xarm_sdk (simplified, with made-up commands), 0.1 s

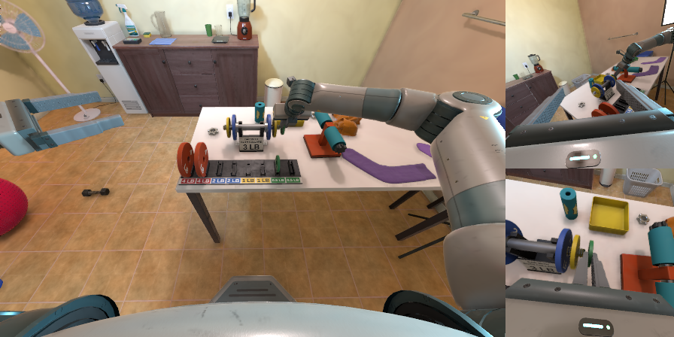R 756 -145 120, 59 0 -81, 0 -100 0, 9. L 510 357 349, 72 -67 -16, -69 -72 -6, 128. Base. Camera 132 1 572, 64 -1 -77, -1 -100 0
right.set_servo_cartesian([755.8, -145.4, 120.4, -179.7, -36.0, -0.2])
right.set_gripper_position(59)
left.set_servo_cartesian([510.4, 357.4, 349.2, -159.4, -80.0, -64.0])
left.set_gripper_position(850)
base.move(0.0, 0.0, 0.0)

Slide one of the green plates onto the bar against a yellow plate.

right.set_servo_cartesian([755.9, -134.1, 119.4, -180.4, -36.4, 0.2])
right.set_gripper_position(3)
left.set_servo_cartesian([510.3, 357.6, 349.2, -158.8, -80.0, -64.5])
